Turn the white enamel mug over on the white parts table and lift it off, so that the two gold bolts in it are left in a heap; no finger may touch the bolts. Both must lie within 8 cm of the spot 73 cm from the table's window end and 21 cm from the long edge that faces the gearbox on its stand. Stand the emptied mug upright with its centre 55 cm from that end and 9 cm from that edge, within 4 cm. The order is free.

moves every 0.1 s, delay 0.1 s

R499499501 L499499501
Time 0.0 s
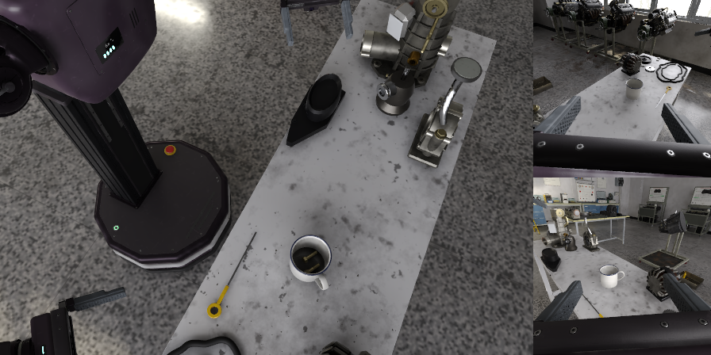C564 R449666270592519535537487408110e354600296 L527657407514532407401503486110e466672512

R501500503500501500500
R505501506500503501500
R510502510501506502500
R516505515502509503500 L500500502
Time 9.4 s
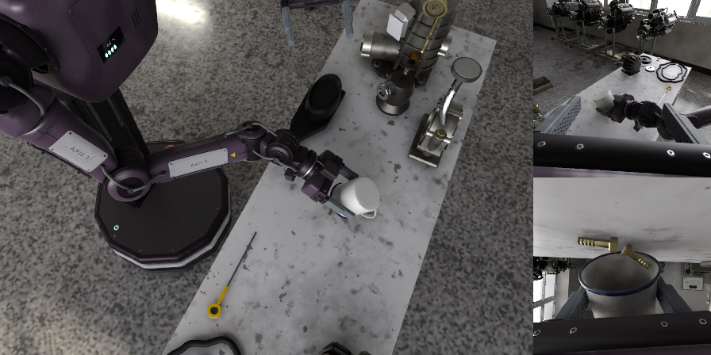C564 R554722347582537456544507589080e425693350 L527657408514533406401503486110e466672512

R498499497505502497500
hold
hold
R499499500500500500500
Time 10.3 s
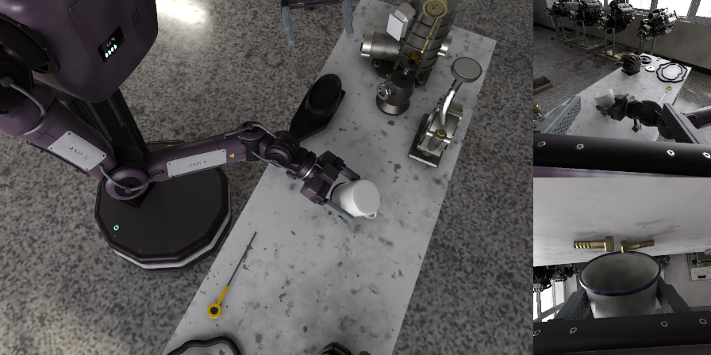C564 R554721346583535456547500588080e425693350 L527657408514532406401503486110e466672512

R505480496496500492500
R506479496496500493500
R505482497494499495500
R502486497492499497500
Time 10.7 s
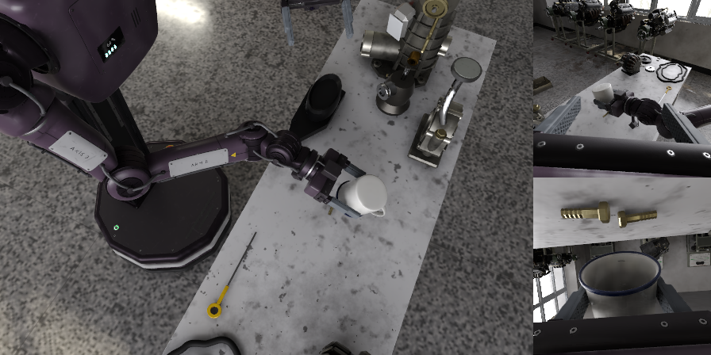C564 R557713344586523454547501588080e427692349 L527657408514532406401503486110e466672512

R500491496488498502500
R499494497484496508500
R498497493481495513500e505494482
R498499489478494516500
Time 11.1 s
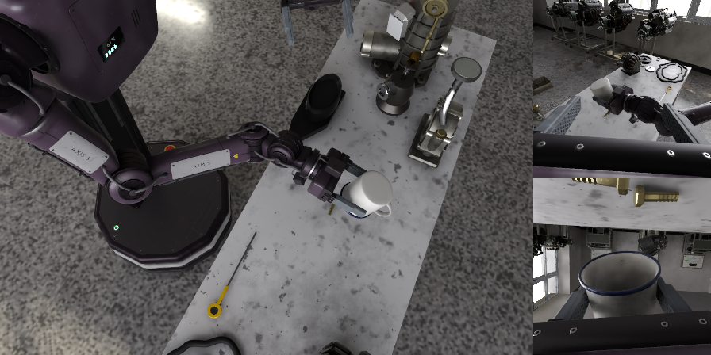C564 R558710343587520454541523588080e428691344 L527657408514532406401503486110e466672512

R497499485476493520500
R497498481474491523500
R497497477474489524500
R497498474474488524500
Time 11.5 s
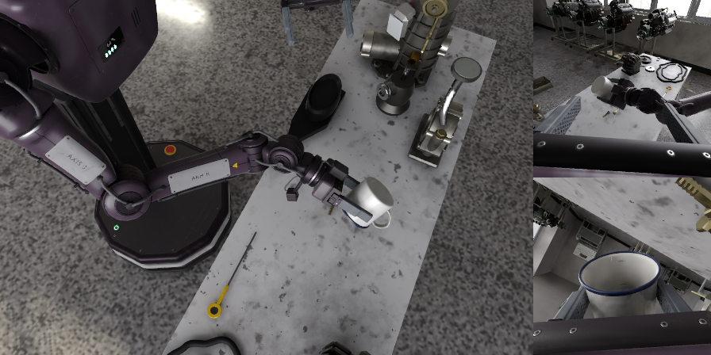C564 R557710336584530456516565575080e428687331 L527657408514532406401503486110e466672512

R497498472474487523500
R497497470474486522500
R497497469473485521500
R498497469472485518500
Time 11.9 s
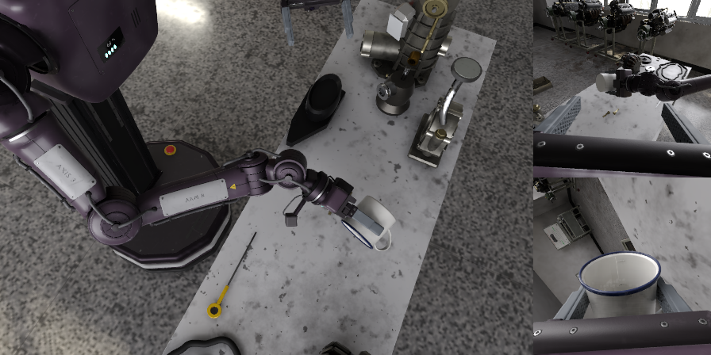C564 R556709323580542458476588541080e427680317 L527657408514532406401503486110e466672512

R498497469471485515500
R498496469470484514500
R499496469468485512500
R499496470467486509500
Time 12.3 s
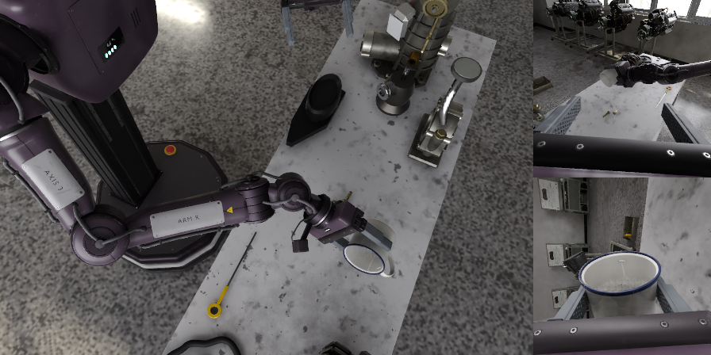C564 R556708309580541457451586490080e426671306 L527657408514532406401503486110e465672512

R499498473466487508500
R499500476466488507500
R499504480466489507500
R499507482466491508500e512487500
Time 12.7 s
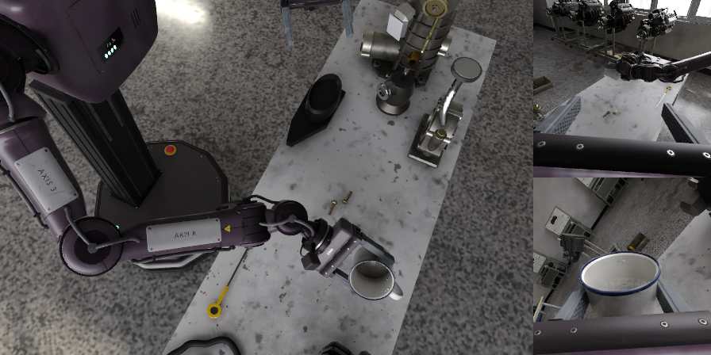C564 R557708298585528455448561440080e428663301 L527657408514533406401503486110e465672512

R499510487468492508500e514490504
R499511491472493508500
R499512496477495508500
R499512499481497508500
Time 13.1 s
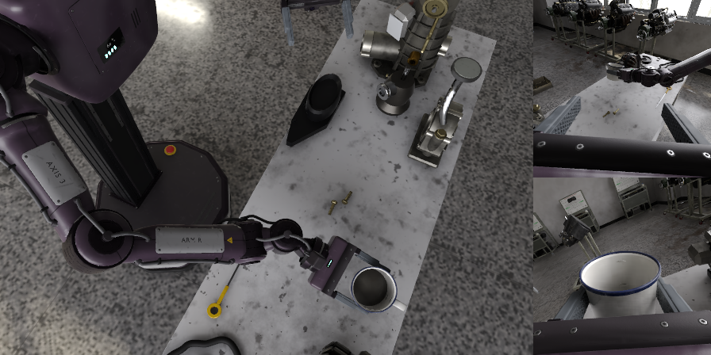C564 R557714292587518454451519415080e433660303 L527657408514533407401503486110e465672512

R499513501487498506500
R499512501493499503500
R498511500497499502500
R498509500
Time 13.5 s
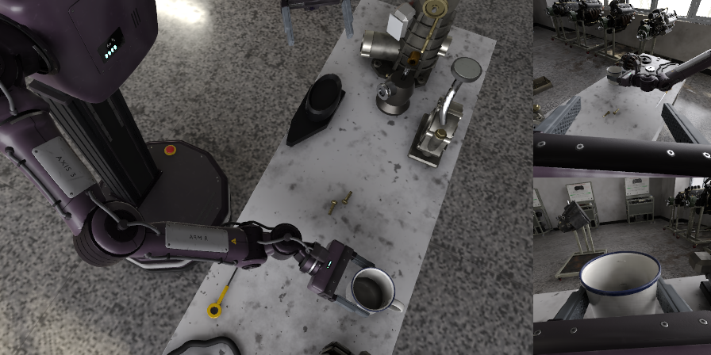C564 R557720292587517454453500412080e436661307 L527657408514533407401503486110e465672512

R498507499
R498505500
R498503500
R498502501
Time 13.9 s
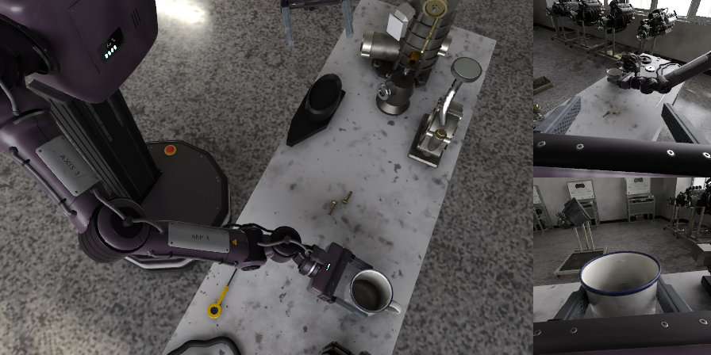C564 R557723292587518454453500412080e436663308 L527657408514533407401503486110e465672512

hold
R499499500
hold
hold
R499499499500500500530
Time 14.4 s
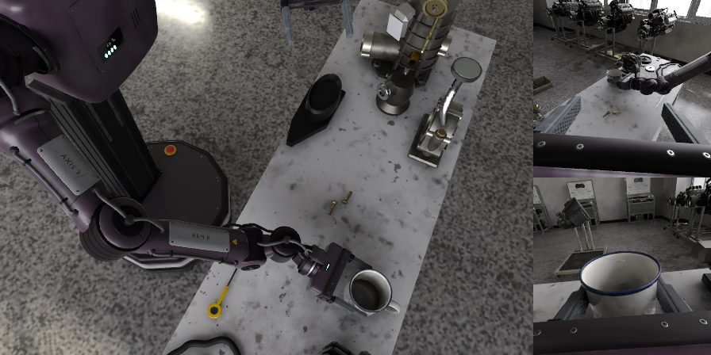C564 R557723292587518454453500411080e436663309 L527657408514532406401503486110e465672512

hold
hold
R498499500
hold
hold
